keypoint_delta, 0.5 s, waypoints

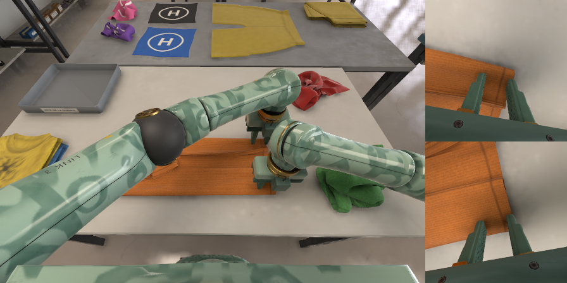R 150 485 184, 0 100 1, 100 0 -1, 31. L 150 484 331, 0 100 -1, 100 0 0, 31. Base. Head 0 56. Camera 512, 0 83 56, 100 0 0

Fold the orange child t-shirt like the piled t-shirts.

R500508499500501501500501501 L500509500501499501501499501 B500500500 E500500
